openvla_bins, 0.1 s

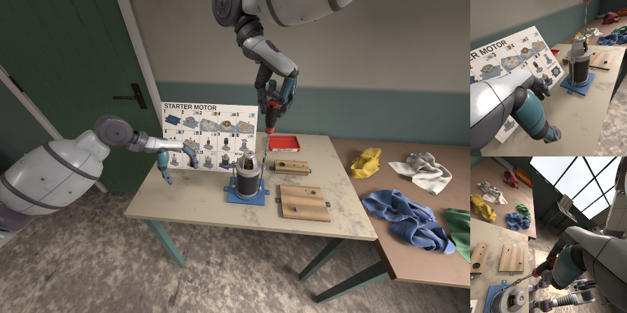R 102 -130 476, -3 84 54, 83 33 -46, 11, tips 22 37 152, 23 82 155, 9 55 79. L -197 56 646, 23 83 50, -66 52 -55, 84, tips 22 -6 153, 33 -110 155, 9 -110 154. Base. Camera 610, 0 -73 -69

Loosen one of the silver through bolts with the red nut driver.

128 129 129 128 127 129 1 128 128 128 128 128 128 128 128 128 128 128 128 128 128 128 181 128 128 128 128 128 128 128 128 128 128 128 128
